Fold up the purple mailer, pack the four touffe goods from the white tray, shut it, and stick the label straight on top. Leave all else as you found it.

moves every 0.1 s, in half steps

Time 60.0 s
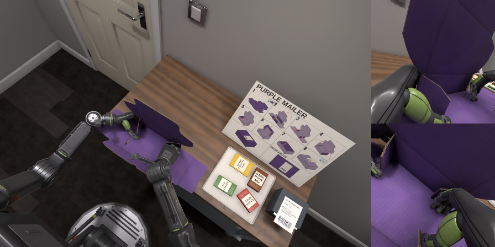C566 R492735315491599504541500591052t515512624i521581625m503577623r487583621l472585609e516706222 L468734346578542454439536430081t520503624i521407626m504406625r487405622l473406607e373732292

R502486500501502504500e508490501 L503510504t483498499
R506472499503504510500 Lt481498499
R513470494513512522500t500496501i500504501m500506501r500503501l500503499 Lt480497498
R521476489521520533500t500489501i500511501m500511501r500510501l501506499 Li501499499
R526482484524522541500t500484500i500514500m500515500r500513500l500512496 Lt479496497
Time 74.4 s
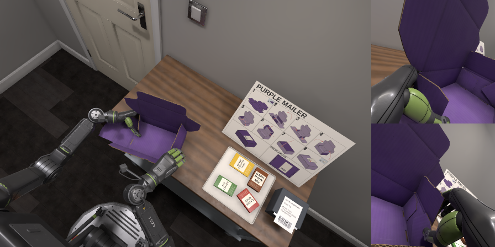C566 R503718310543579544553438558040t516522623i521579625m504576625r487576622l473578609e503724210 L470735349576543451437529428087t518502624i521403627m504396625r487395621l472397603e374730295

Rr500504500 Li500500499
Li500499499
hold
Li500501501
hold
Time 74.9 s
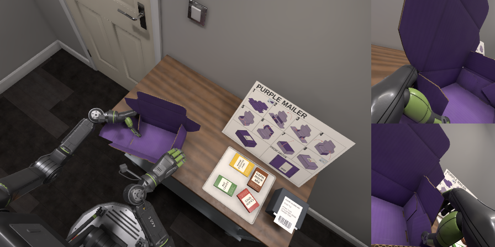C566 R503718309543579544553438558050t515515624i521579625m504579625r487580622l473582609e503724210 L470735349576543451437529428088t518502624i520402626m504396625r487395621l472397603e374730296

Ri501499501
Li501501500
Li501499499
Li501498499
Li500497499
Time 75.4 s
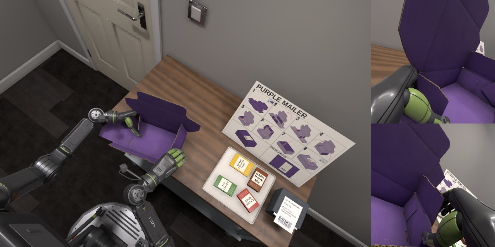C566 R503718309543579544553438558050t515514624i521579626m504579625r487580622l473582609e503724210 L470735349576543451437529428087t518502624i521403626m504396625r487395621l472397603e374730296

hold
Ri500500499 Li499500500
Li500501500
Li500502501
Li500502501
Li500502501
Li500503500
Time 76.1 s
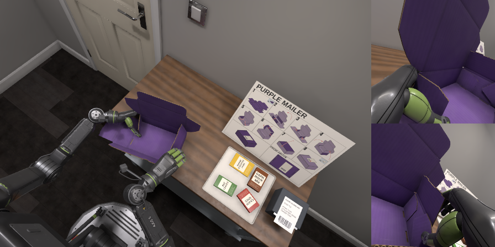C566 R503718309543579544553438558050t515514624i521579625m504579625r487580622l473582609e503725210 L470735349576543451437529428087t518502624i521405627m504396625r487395621l472397603e374730296

Li500502500
Li500500499
Li500499500
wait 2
Li500501500
Li500502501
Ri500500501
Li500501500
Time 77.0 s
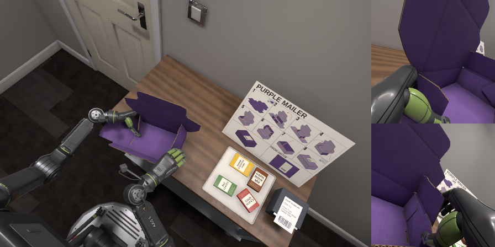C566 R503718309543579544553438558050t515514624i521580626m504579625r487580622l473582609e503725210 L470735349576543451437529428087t518502624i521404627m504396625r487395621l472397603e374730296

hold
Li500498499
hold
Li500499500
Ri501499499
Li501500500
hold
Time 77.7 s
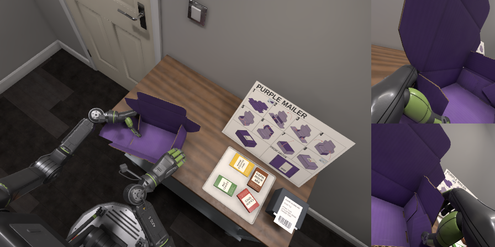C566 R503718309543579544553438558050t515514624i521579625m504579625r487580622l473582609e503724210 L470735349576543451437529428087t518502624i521403626m504396625r487395621l472397603e374730296

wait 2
Li499501500
hold
Li499500500
hold
Li501500500
Li500501500
Ri500500501 Li500502501
Li500503501
hold
Li500501500
Lt490503499i500498499
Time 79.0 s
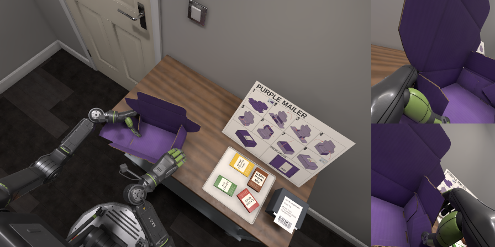C566 R503718309543579544553438558050t515514624i521580626m504579625r487580622l473582609e503724210 L470735349576543451437529428086t518502624i521406627m504396625r487395621l472397603e374730296

hold
Ri500499499
Lt491502499i500501501
Lt490503499i500502501
Li500501501
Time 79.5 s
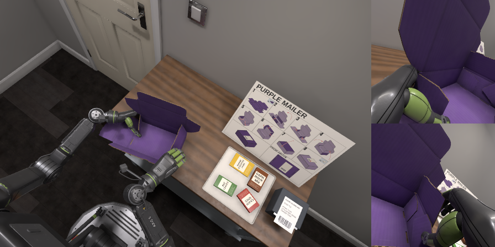C566 R503718309543579544553438558050t515514624i521579625m504579625r487580622l473582609e503724210 L470734349576543451437529428087t518502624i521404627m504396625r487395621l472397603e374730296

Li500499500
Lt490503498i501497499
Li501498499
Li501497499
Lt490501499i500495498
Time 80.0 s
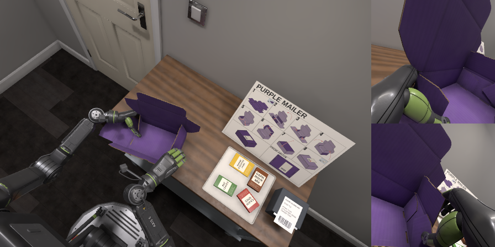C566 R503718309543579544553438558050t515514624i521579625m504579625r487580622l473582609e503725210 L470734349576543451437529428088t518503624i521404627m504396625r487395621l472397603e374730296

Li500493498
Li500492497
Ri501500501 Lt491502499i501492497
Li501493497
Li500493497
hold
Li500494498
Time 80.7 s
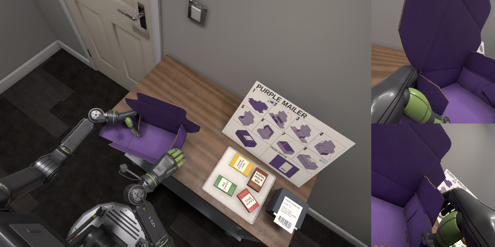C566 R503718309543579544553438558050t515514624i521579626m504579625r487580622l473582609e503724210 L470735349576543451437529428090t518502624i521397625m504396625r487395621l472397603e374730296

hold
hold
R500496500489500508500t500498500i500501499m500502500r500502500l500502500
R498492498476500516500t500494500i500506499m500506500r500506500l500506500
R497488496470498518500i500507499m500506500r500506500l500503500 Li500501500
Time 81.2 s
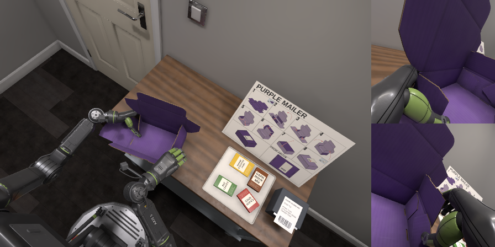C566 R503717309538585537556447563053t515513624i521581625m504581625r487582622l472584609e503723214 L470735349576543451437529428093t518502624i521392623m504396625r487395621l472397603e374730296

R497488492469494521500i500507500m500505500r500505500l500504500 Li500502501
R496490488474490518500t500492501i500511500m500508500r500507500l500504499 Lt491503499i500502501
R496494488484488513500t500495500i500507500m500505500r500504500l501502500 Li500502501
R496498486493488507500t500489500i501513499m500510500r500510500l500509497 Li500503501
R496502486498490502500t500494500i501509499m500506500r500506500l500507498
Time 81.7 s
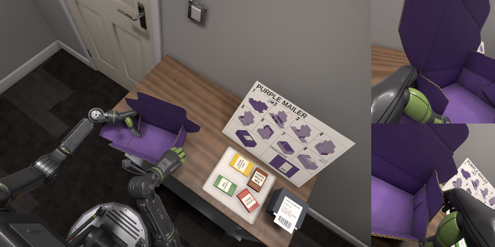C566 R501716306523595522556468577075t515503624i520595625m504591625r487591622l473591609e505720218 L470735349576543451437529428092t518502624i521395624m504396625r487395621l472397603e374730296

R498508486506492497500t500488500i501512499m500511500r500510500l499511495
R498512486511494494500t500495500i501507499m500506500l500505498 Li500501500
R496512488515496492500t500492499i501508497m500509500r500509500l500507497 Lt492503499
R497510492515496492500l500504498
R497506496509498495500i501504498
